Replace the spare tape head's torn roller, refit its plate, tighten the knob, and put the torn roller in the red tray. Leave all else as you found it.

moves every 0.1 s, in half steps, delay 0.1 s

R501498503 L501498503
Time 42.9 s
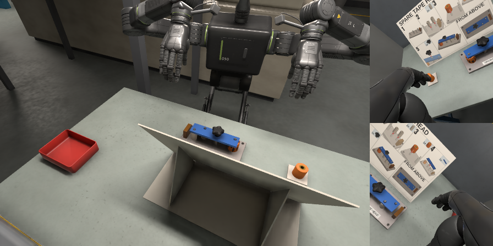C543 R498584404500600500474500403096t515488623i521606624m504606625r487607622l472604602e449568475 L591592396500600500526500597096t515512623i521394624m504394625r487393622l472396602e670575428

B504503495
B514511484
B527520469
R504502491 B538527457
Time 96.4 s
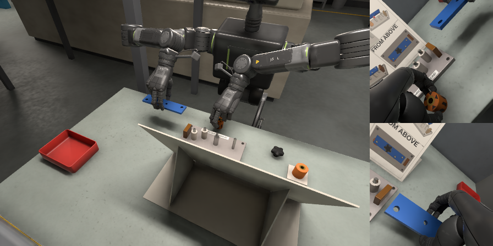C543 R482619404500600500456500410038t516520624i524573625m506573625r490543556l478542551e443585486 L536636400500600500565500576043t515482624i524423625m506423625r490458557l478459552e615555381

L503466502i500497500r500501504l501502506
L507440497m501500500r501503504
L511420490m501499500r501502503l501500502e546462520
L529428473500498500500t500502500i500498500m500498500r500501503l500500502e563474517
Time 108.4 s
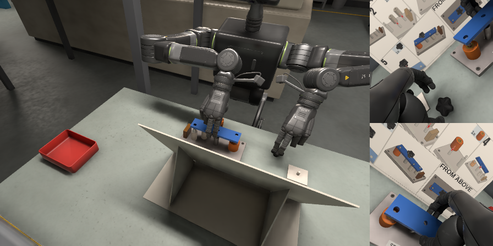C543 R529623373500600500456500410038t515520624i523573625m506573625r490543556l478542551e472580438 L583627363500600500559500581053t515487624i524419625m507419625r490460566l478461560e677575394

R496504502
R501504503
R501502503
hold
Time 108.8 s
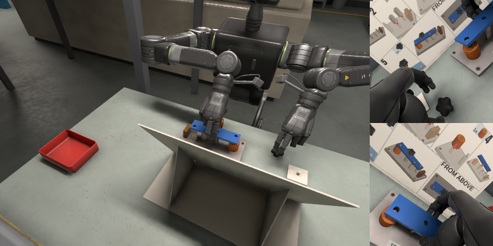C543 R528625373500600500456500410038t515520624i523573625m506573625r490543556l478542551e472581438 L583627363500600500559500581053t515487624i524419625m507419625r490460566l478461560e677575394

hold
R498504503
R498512503
R499516502 L498498503
R499514502t502523494i499488497m500489497
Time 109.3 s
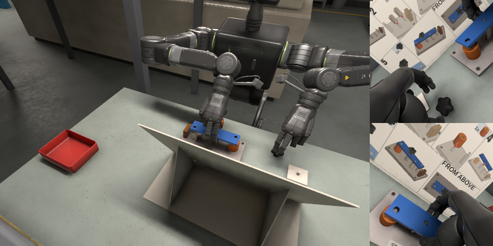C543 R528626373500600500456500410038t515520624i523573625m506573625r490543556l478542551e472582438 L583627363500600500559500581053t515487624i524419625m507419625r490460566l478461560e677575394

R501510503t501508499i500496499m500496499
Rt500499500i500501500m500501500
Rt500499500i500501500m500501500
Rt500499500i500502500m500502500
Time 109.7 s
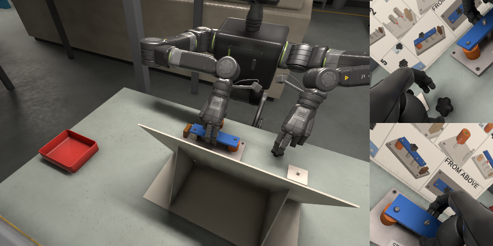C543 R528629373500600500456500410041t515518624i523574625m506574625r490543556l478542551e472583438 L583627363500600500559500581053t515487624i524419625m507419625r490460566l478461560e676575393

Rt500498500i500502500m500502500
Rt500494500i500505500m500506500r500499501l500499501
Rt500492500i500508500m500509500r500499502 L499498502500498500500t500499500i500501500
R498486503t500494500m500506500r500498506l501498505 L501502503500490500500t500497500
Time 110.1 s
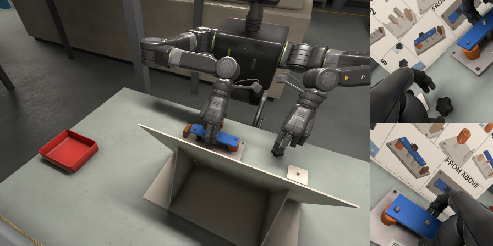C543 R528629373500600500456500410050t515514624i523578625m506579625r490542556l478541551e472583438 L583627363500600500559500581053t515487624i524419625m507419625r490460566l478461560e676575393

R498470503t500498500r500499504l501499504 L500510504500480500500t500499500
R491446506l501498504 L500524504500476500500t500498500i500501500
R481430511r500498503l500500504 L498538503500476500500t500493500i500504500m500503500r500500499l501499499
R453438522r500498503l500500504 L500542504500482500500t500497500i500503500r500501500l501500500
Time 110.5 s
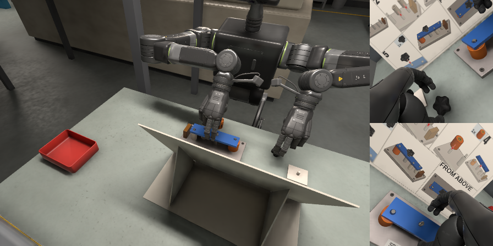C543 R527622374500600500456500410058t515510624i523583625m506583625r490541561l479539556e472581439 L583631363500600500548500588050t515485624i524420625m507419625r490460566l478461560e675574392

R424462537r500499503l500500502 L500536504t500494500i500508500m500507500r500500501e489502491
R411482545l500500501 L498522503t500490500i500512500m500511500r500500501
R418486543r500501501 Lt500490500i500511500m500511500
R439490532r500501501 Lt500495500i500501500m500510500
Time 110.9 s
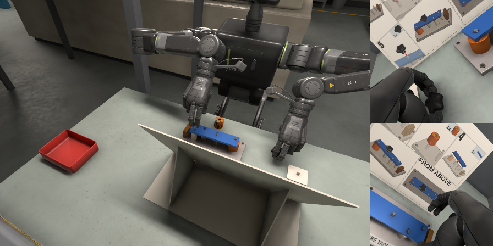C543 R513614381500600500456500410058t515510624i523583625m506583625r491539565l478539559e462578449 L583638363500600500543500590033t515477624i524430626m507429625r490460567l479461560e672575390

R463494521 Lt502487496i499505498m500503498r500500498l500500499
R482496510r499500501 L502500501t503471490i498513496m499509495r500500497l500500497
R492496505 Li498514496m499510495r500500497
Lt503473491i498517496m499514496r500500497l501500497
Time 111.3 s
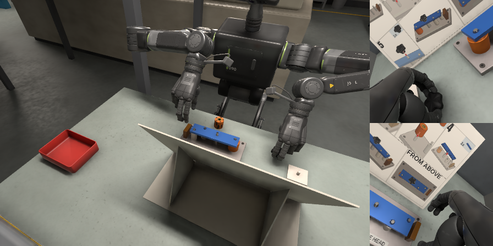C543 R506614384500600500456500410058t515510624i523583625m506583625r490540566l478539560e456578457 L583638363500600500543500590029t515474624i524430625m506429624r490460564l479461558e672575390

Lr500500497
Rt500501500i500499500m500499500 Lm500513496r500500497l501499498
R488498507t500503500 L501486503501494498500r500500497l500500498
R470496514t500501500 L501470503501486498500
